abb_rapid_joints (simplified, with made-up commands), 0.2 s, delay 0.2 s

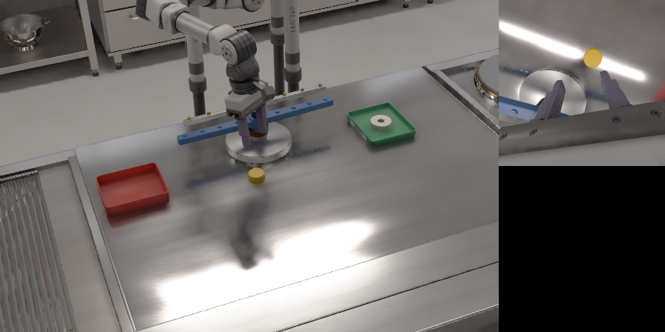R joints 53 105 -90 88 -73 82 -11, 816 -56 109, 12 11 -99, 71 -70 0, 54. Torso joints 637. Camera 2325 -223 1152, -80 8 -60, 13 99 -4
MoveAbsJ [53.4,105.4,-89.5,87.9,-73.1,81.9,-10.7], v10, fine, tool0;
g_MoveTo 54.5;
Set_torso [636.8];

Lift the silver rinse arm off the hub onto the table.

MoveAbsJ [56.8,109.1,-88.5,93.5,-73.0,78.4,9.8], v150, fine, tool0;
